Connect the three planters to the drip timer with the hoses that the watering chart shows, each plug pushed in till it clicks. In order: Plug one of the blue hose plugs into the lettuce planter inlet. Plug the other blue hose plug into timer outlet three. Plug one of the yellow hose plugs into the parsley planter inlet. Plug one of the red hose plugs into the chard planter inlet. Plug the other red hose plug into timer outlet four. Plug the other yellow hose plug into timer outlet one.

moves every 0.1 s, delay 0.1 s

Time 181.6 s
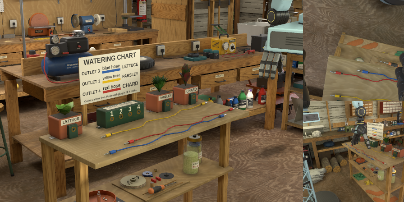C515 R658611808500600499442500419152t500408676i530590678m500590678r470590678e670434768

hold
B503500496
B512500487
B524499473
B536499459
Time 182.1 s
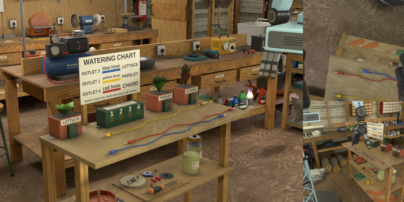C515 R659611809500600500440500420152t500408676i530590678m500590678r470590678e670434769

R500501502 B546498447
B554497437
R502500500 B560496429
B564496427
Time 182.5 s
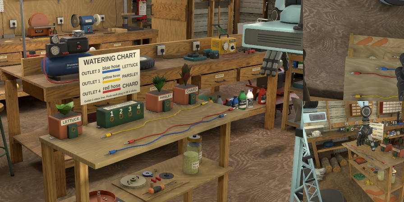C515 R670611824500600500426500432152t500408676i530590678m500590678r470590678e673434783

B565496426
B563496428
B559496432
B553497440
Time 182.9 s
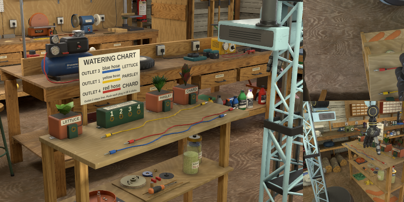C515 R683611838500600499414500449152t500408676i530590678m500590678r470590678e679434796

B544498450
B533498463
R500499499 B521499476
R500499499
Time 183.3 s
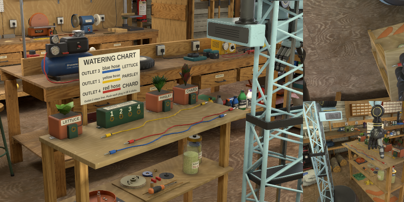C515 R693611844500600499409499459152t500408676i530590678m500590678r470590678e683434804

R498499500
hold
hold
hold
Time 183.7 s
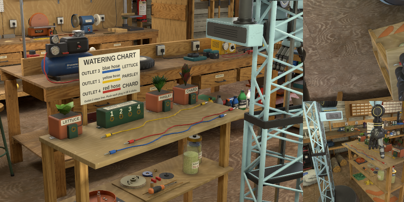C515 R692611845500600499409500459152t500408676i530590678m500590678r470590678e683434804

Ri500501500r500501500
Ri500507497r500507497
Ri500517491r500517491
Ri500522487r500522487
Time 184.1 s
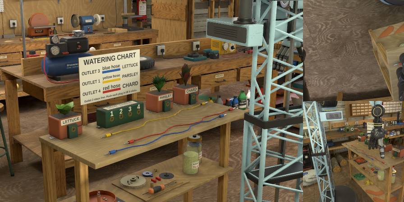C515 R692611845500600499409500459152t500408676i530598675m500590678r470598675e683434804

Ri500517490r500517490
Ri500516489r500516489
Ri500511492r500511492
Ri500509492r500509492
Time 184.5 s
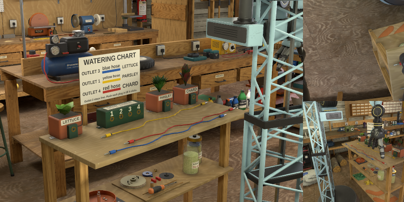C515 R692611844500600499409500459152t500407676i530619661m500590678r470619661e683434804

hold
R498500499t500502500m500498500
R492502495500498500500t500506500i500502499m500495500r500502499
R484504490500496500500t500508500m500492500
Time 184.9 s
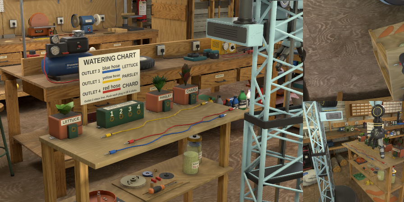C515 R692611844500600499409500459152t500409676i530624657m500589678r470624657e683434804

R474506483500494500500t500510500m500491500
R465508479500492500500t500510499m500490499
R458510474500490500500t500509499m500490499
R454511472500489500500t500507500m500490500
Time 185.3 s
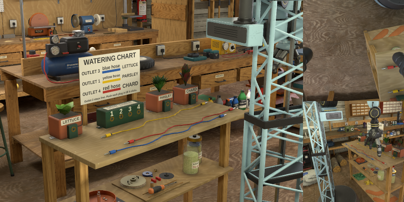C515 R678614836500600500414500449129t500422676i530625657m500574678r470625657e674433809

R452512471499489500500t500506500m500490500
R451512471499488500500t500506500m500489500
R451512474499488501500t500507500m500489500
R451512477499488501500t500508500m500489500
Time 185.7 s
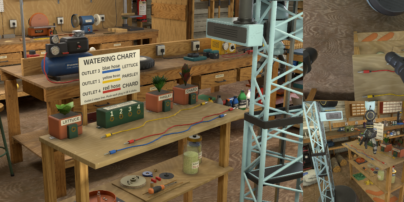C515 R658619825499600499424499435109t500429676i530625657m500561678r470625657e655434819

R450513480499487500500t500508500m500489500e444513523
R448513483500486500500t500509500m500489500e439514521
R447512487500486500500t500509500m500488495
R448512489500487500500t500509499m500488489
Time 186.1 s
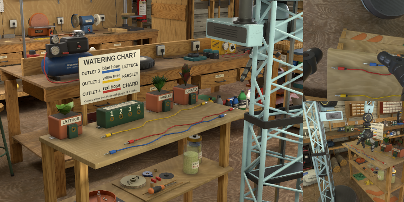C515 R638624818499600499437499422085t500439676i530625657m500547677r470625657e631440828

R447512490499488500500t500509499m500489485
R445512489499488500500t500509500m500491488
R444511488500488501500t500509498m500491493
R445510485500488501500t500510492m500490497
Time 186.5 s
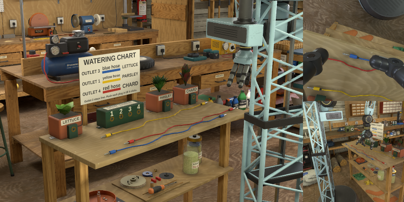C515 R616629814499600498452498412061t500449675i530625657m500533661r470625657e604446830

R446509482500488500500t500511487m500494499e438511490
R447509480500489500500t500511485m500494500e439511486
R448510476500490500500t500510489m500496500
R449509473499490501500t500509494
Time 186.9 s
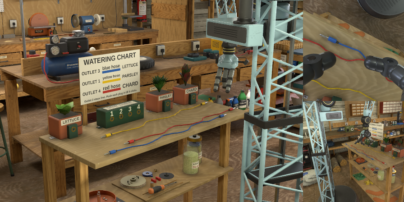C515 R594633807500600498466498406038t500464660i530625657m500525660r470625657e579450825

R451508470499490501500t500507498
R454509467500490500500t500506501
R456509464500489500500t500505501
R457509461500489500500t500503500i500499500m500498499r500499500e448511465
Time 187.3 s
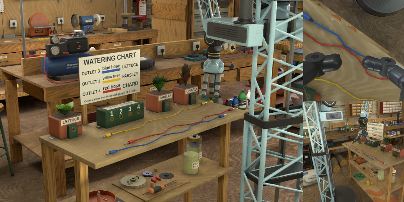C515 R575637794500600497480497402029t500472658i530625657m500523660r470625657e555455813

R461509460500490501500t500504498i500497502m500493497r500497502e452511464
R465509457500490501500t500501500i500500499m500499500r500500499e453512460
R467509455499489500500t500501500i500501500m500498500r500501500
R468510453499488500500t500501501i500502499m500504502r500502499
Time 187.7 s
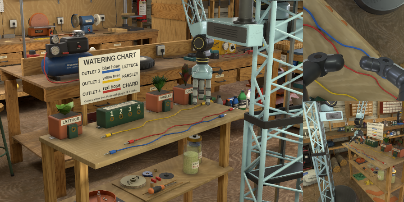C515 R560640777500600497494497400023t500474657i530624657m500520659r470624657e535460797

R469510453499487500500m500503501
R471511453500487501500
R470511455500487500500
R467512458500487500500
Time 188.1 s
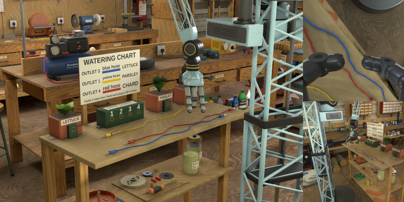C515 R548645759501600497513497401025t500475658i530625657m500523660r470625657e519464775

R463511462499487500500
R462511464499488500500e482505455
R461511468500488500500e486506460
R460511470500489501500e488507461
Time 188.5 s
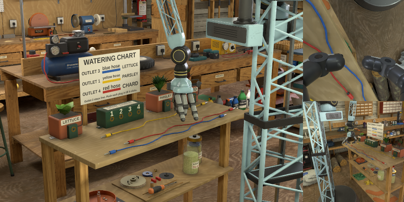C515 R532650744502600496530496405025t500475658i530625657m500523660r470625657e511467756

R459510472499489501500
R458509473499490500500
R459509473500490500500
R460510473500491500500
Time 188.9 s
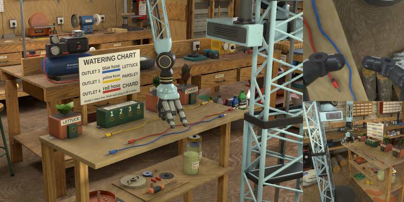C515 R515654733502600496543495410025t500475658i530625657m500523660r470625657e507469741

R461510474500491500500
R461509476500492501500
R462508476500492501500
R464508476500493500500
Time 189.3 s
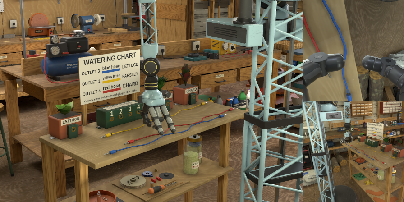C515 R499658723503600496554495416025t500475658i530625657m500523660r470625657e504473730

R464509475500494500500
R464509477499494501500
R465508477499495501500
R466508478500496500500
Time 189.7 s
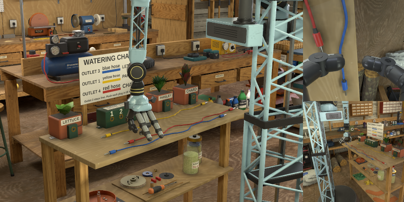C515 R484662714503600496561495421025t500475658i530625657m500523660r470625657e503479723

R466507477500496500500e497515479
R466508478500496501500e497517481
R467508480500496501500
R469507481500497501500
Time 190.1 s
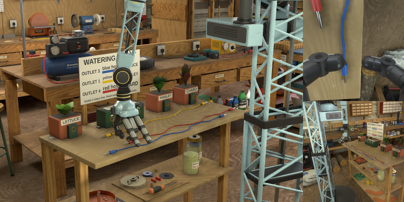C515 R470665705504600496565495424025t500475658i530625657m500523660r470625657e502485716

R475506484500497500500
R482504488
R490502493500499501500
R496500497
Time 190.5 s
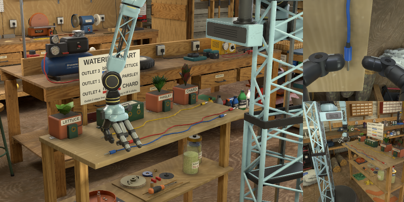C515 R462667700504600496567495426025t500475658i530625657m500523660r470625657e501490713

hold
hold
hold
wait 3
R501499502
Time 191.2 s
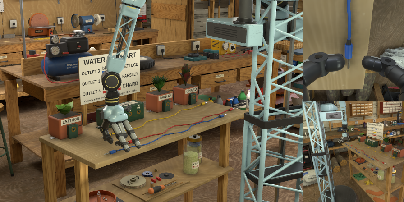C515 R462667700503600496567495426025t500475658i530625657m500523660r470625657e501490712

hold
hold
R500500500
hold
R499502500
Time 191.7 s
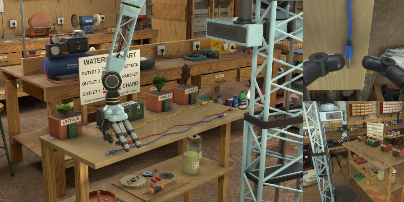C515 R462667700503600496567495426025t500475658i530625657m500523660r470625657e501490713

R499508502500499500500
R498514504
R498518503
R499518502
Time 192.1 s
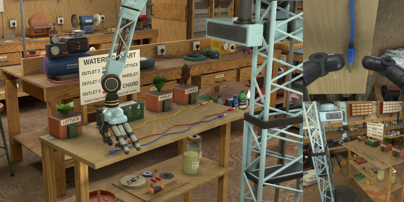C515 R461672701504600496568495427025t500475658i530625657m500523660r470625657e500495714

R500515500500499500500
R500511500
R500505500
R501501501
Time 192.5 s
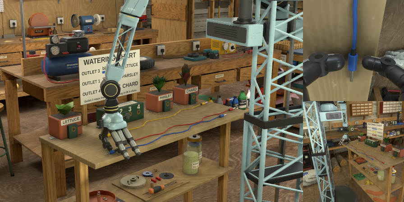C515 R461676701504600496569495427025t500475658i530625657m500523660r470625657e500499714

hold
hold
R500500500
R500501499
R500502500
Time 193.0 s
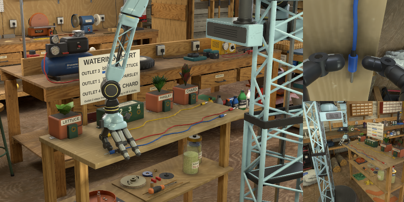C515 R461676701504600496569495427025t500475658i530625657m500523660r470625657e500499714

R500503500
R500504500
R501504500
R500500500
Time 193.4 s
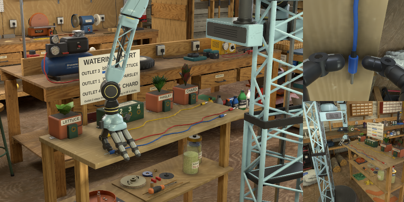C515 R461678701504600497569495427025t500475657i530625657m500523660r470625657e500500714

R501499500
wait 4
Rt500501500m500499500
Rt500504500m500496500
Rt500505500m500495500
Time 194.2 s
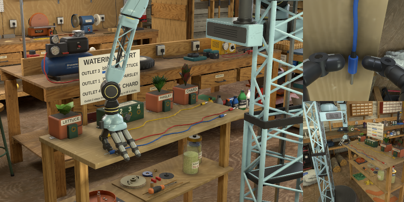C515 R461677701504600496569495427024t500475658i530625657m500523660r470625657e500500714

Rm500495500
Rt500504500m500495500
Rm500495500
Rt500503500m500495500
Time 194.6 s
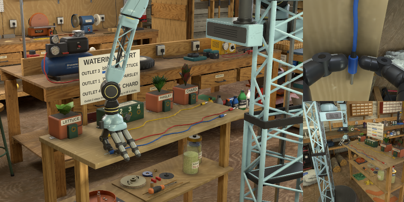C515 R461677701504600496569495427013t500480658i530625657m500516660r470625657e500500714

Rt500500499m500498499
Rt500508495i500498502m500486492r500498502
Rt500515490i500494505m500475482r500494505
Rt500520487i500491508m500470477r500491508
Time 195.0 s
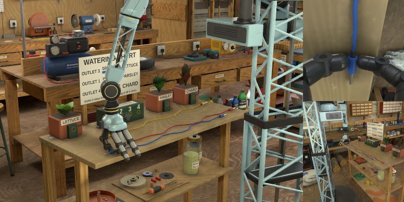C515 R461677701504600496569495427008t500482657i530624658m500513659r470624658e499500714

R500496500i500492507m500472480r500492507
R500491500t500520488i500492506m500471480r500492506
R499484502499502499500i500492505r500492505
R497479503498505498500
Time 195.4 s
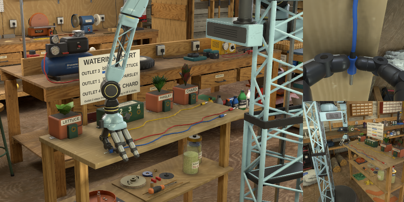C515 R461675701504600496569495427006t500483657i530611668m500512658r470611668e500497715

R494473506497509497500i500499500m500470479r500499500
R491470507495512496500
R489472510494515496500
R488479511493517496500
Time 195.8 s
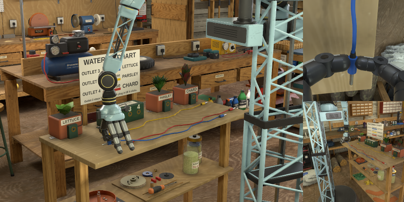C515 R458664703507599491558489419006t500483657i530602674m500512659r470602674e500490724

R488486511492518496500
R488491510492518496500
R489494511492518496500e501507533
R489495510492518497500e502507532
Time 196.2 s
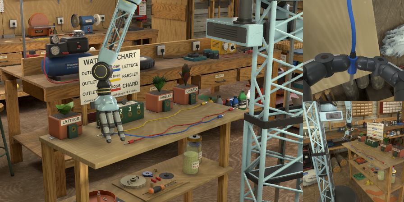C515 R454659707508597479535478409006t500483657i530602674m500512659r470602674e501490738

R489496510491518498500e503508535
R490498510491518498500
R490499511491518499500
R490500510491518500500
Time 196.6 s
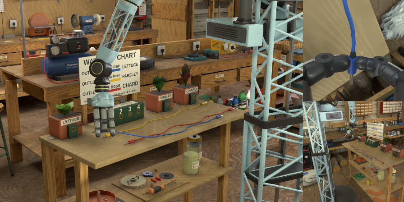C515 R449658711504594467510466406006t500483657i530602674m500512659r470602674e503493751

R490500511491518500500
R490500511491518501500
R490500510491518501500
R491501510491518502500
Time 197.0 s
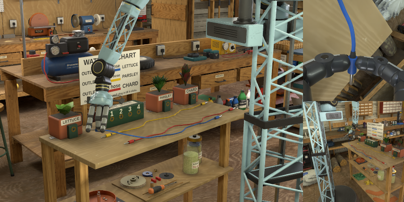C515 R445658715494590456487456411006t500483657i530602674m500512659r470602674e506497766

R490501511492518503500
R490502511492519503500
R490503510492519503500
R490504510492518504500
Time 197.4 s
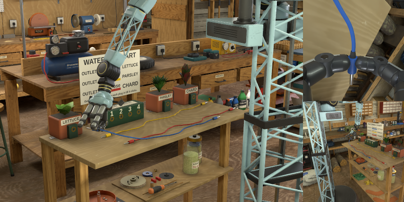C515 R440658719479584450467446423006t500483657i530602674m500512659r470602674e512504782

R489506511492518505500
R487507512492518505500
R485511515493518506500
R481515517494517506500
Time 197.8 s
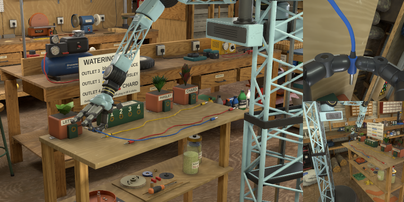C515 R434661723462577449453436439006t500483657i530602674m500512659r470602674e522518798

R479516520496513505500
R478514522497508504500
R481511519499504502500
R486508514
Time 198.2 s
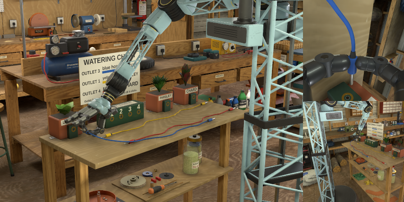C515 R426666731450572452447431451006t500483657i530602674m500512659r470602674e528532803

R491503508
hold
hold
hold
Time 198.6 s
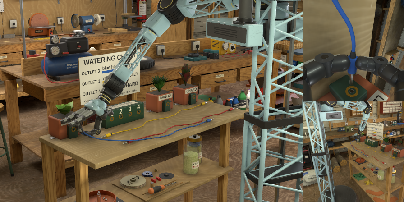C515 R423668734450572452447431451006t500483657i530602674m500512659r470602674e527532802

hold
hold
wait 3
R499500501
R497500502499499500500
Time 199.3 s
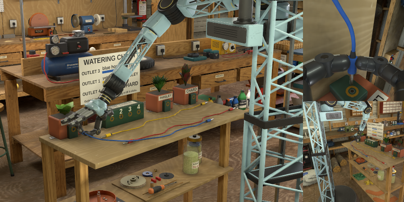C515 R423668734449572453447431451006t500483657i530602674m500512659r470602674e527532802

R495499503
R495499504499499499500
R495499505e492496492
R496500504
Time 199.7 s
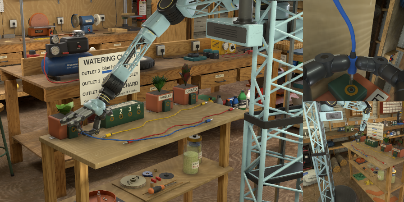C515 R421668736451572451447430451006t500483657i530602674m500512659r470602674e526532800

R495500503
R496500505
R496499505t500520487i500506496m500470480r500506496
R496499505
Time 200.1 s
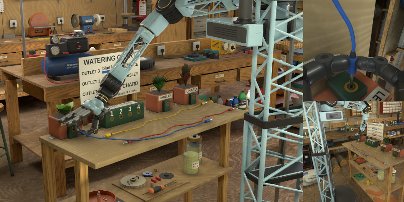C515 R419668737451572451447431451006t500483657i530602674m500512659r470602674e525531799

R496499503
R498500502
hold
hold
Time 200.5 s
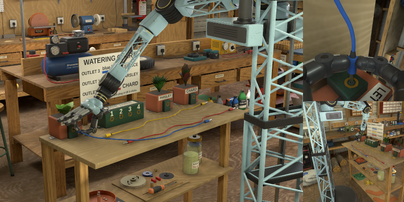C515 R418668739451572451447431451006t500483657i530603674m500512659r470603673e524531798

hold
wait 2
R501500499
hold
hold
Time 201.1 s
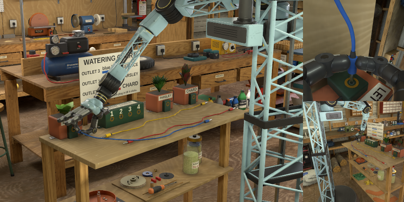C515 R418668738451572451447431451006t500483657i530603674m500512659r470603673e524531798

hold
R497500503
R494500505
R493500507
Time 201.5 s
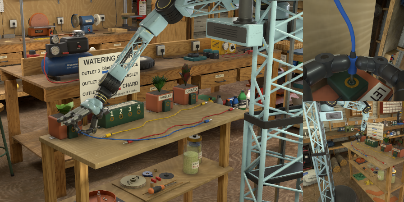C515 R417668739451572451447431451006t500483657i530603674m500512659r470603673e524531797

R494500507
R493499508500500500500
R492499509
R493500507
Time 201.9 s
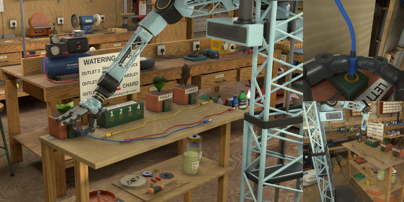C515 R415668741451572450447430451006t500483657i530603674m500512659r470603673e523532796

R492500509500500500500
R491500511
R489499512m500469478
hold
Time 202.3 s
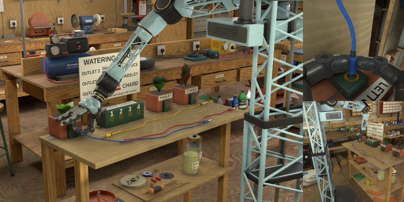C515 R414668742451572450447430451006t500483657i530603673m500512659r470603673e523532795

hold
hold
hold
R499500501
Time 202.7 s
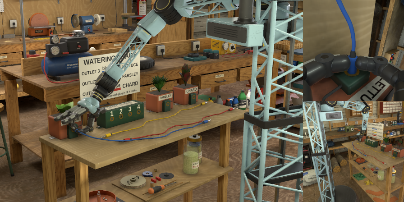C515 R413668743451572450447430451006t500483657i530603673m500512659r470603673e522532795

R502501499
R502501498
hold
hold
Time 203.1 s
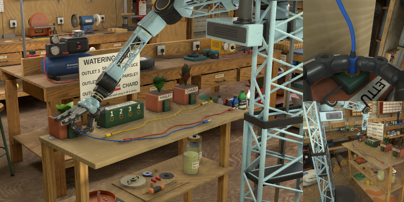C515 R414668743451572451447431451006t500483657i530603673m500512659r470603673e523532796

Rt500517489m500472480
Rt500508496i500502499m500486493r500502499
R501501499t500499500i500501500m500499500r500501500
Rm500499500
Rm500500499
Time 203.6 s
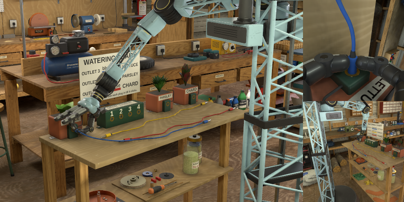C515 R414668743451572451447431451009t500482657i530603673m500514660r470603673e522532795

Rt500500499i500499501r500499501
Rt500498500i500503498m500502500r500503498
Rt500494500i500507496m500506500r500507496
Rt500490501i500512491m500510500r500512491
